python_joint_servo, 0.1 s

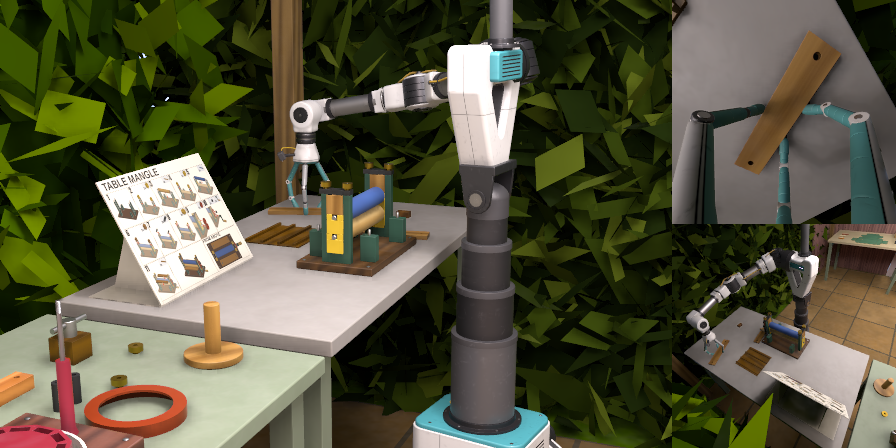R joints 74 27 -79 38 -102 80 -109, 710 -252 13, 0 0 -100, 48 -87 0, 63, tips 0 -39 199, 32 19 199, -32 19 199. Torso joints 386. Base. Camera -894 2007 634, 54 -81 -24, -83 -55 -1
arm.servo_j([1.295, 0.466, -1.382, 0.656, -1.777, 1.393, -1.894])
arm.gripper.move(0.063)
arm.move_thumb(0.000, -0.039, 0.199)
arm.move_index(0.032, 0.019, 0.199)
arm.move_middle(-0.032, 0.019, 0.199)
torso.move(0.386)
base.move(0.000, 0.000, 0.000)

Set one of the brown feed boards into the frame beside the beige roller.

arm.servo_j([1.315, 0.531, -1.387, 0.810, -1.777, 1.430, -1.815])
arm.gripper.move(0.048)
arm.move_thumb(0.000, -0.031, 0.198)
arm.move_index(0.026, 0.013, 0.198)
arm.move_middle(-0.027, 0.013, 0.198)
